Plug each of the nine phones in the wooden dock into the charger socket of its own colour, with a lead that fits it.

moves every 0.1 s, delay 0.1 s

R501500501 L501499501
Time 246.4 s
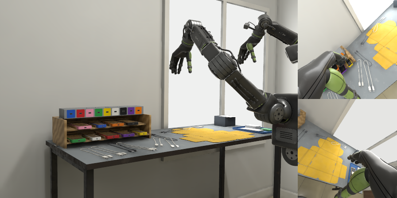C503 R639468643501600500458500591096t515488623i521606624m504606625r487607622l472604602e717457628 L549484606500600500541500409096t515512623i521394624m504394625r487393622l472396602e577482528

R501498501 L501497501
R501493501e498494499 L501493501e500495500
R501488500e499487500 L501488500e499489499
R501483501e500482500 L501482500e499484499
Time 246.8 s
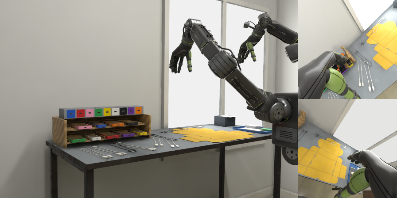C503 R639465643501600500458500591096t515488623i521606624m504606625r487607622l472604602e717454628 L549481606500600500541500409096t515512623i521394624m504394625r487393622l472396602e577480528

R501479501e498480499 L501478501e500480500
R501474501e496479497 L501474501e501477502
R501475501e496479497 L501474501e501477502
R502478501e498480499 L501477501e500479500
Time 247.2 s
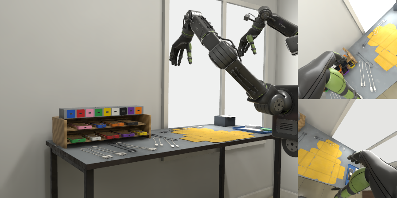C503 R639455643501600500458500591096t515488623i521606624m504606625r487607622l472604602e716445627 L549470606500600500541500409096t515512623i521394624m504394625r487393622l472396602e577469529

R502480500e499480500 L501480501e499481500
R501479500e498480500 L501480500e499481500
R501479501e498480499 L501479500e500480500
R501481501e499480499 L501480501e499481500
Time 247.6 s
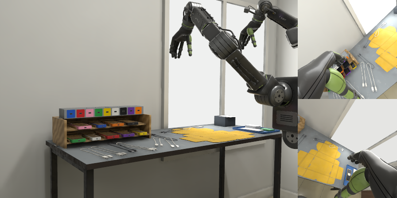C503 R639447643501600500458500591096t515488623i521606624m504606625r487607622l472604602e716438628 L549463606500600500541500409096t515512623i521394624m504394625r487393622l472396602e577463529

R501480501e499480500 L502479501e499481500
R502479500e499480500 L502479500e499480500
R502479500e499480499 L501479500e500480500
R501480500e499480499 L501479500e499481500
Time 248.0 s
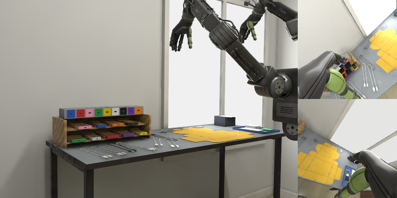C503 R639438643501600500458500591096t515488623i521606624m504606625r487607622l472604602e716429628 L549454606500600500541500409096t515512623i521394624m504394625r487393622l472396602e577454529

R501479500e498480499 L501478501e499481500
R501480501e499480500 L501479501e499481500
R501479501e499480500 L502479500e500480499
R502479500e499479500 L502479500e500480499
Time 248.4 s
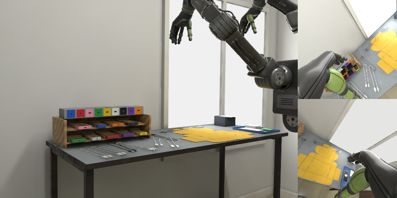C503 R638429644501600500458500591096t515488623i521606624m504606625r487607622l472604602e716420628 L549444606500600500541500409096t515512623i521394624m504394625r487393622l472396602e577445529

R502482500e500479500 L502481500e498482499
R502487500e502481502 L501486500e497486497
R502492500e501489501 L501492500
hold
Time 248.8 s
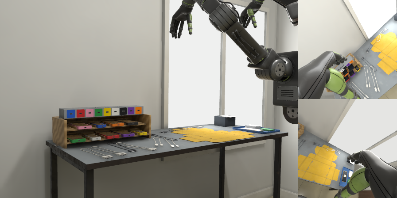C503 R639422644501600500458500591096t515488623i521606624m504606625r487607622l472604602e717411628 L549438606500600500541500409096t515512623i521394624m504394625r487393622l472396602e577437528

hold
hold
hold
hold
B500502501
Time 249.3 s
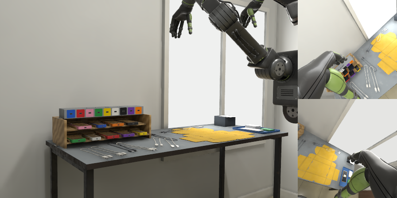C503 R639422644501600500458500591096t515488623i521606624m504606625r487607622l472604602e717410628 L549438606500600500541500409096t515512623i521394624m504394625r487393622l472396602e577436528

B501507502
B503514504
B505521506
B506529509
